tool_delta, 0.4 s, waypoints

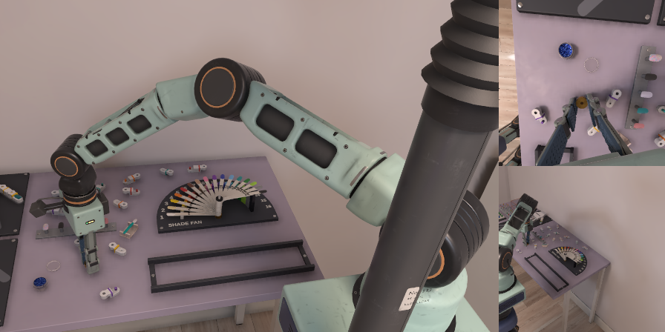R -283 825 750, 0 100 0, -56 0 83, 23. Base. Camera 1626, 5 58 81, 100 -9 0

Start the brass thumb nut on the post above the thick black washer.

R485500434500500483493
